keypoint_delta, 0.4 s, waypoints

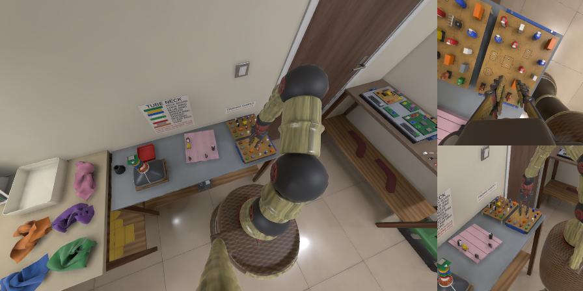R 251 902 509, 1 100 0, 69 -1 -73, 27. Camera 1002, 0 88 48, 100 0 0

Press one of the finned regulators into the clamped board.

R355500474488500485509500515
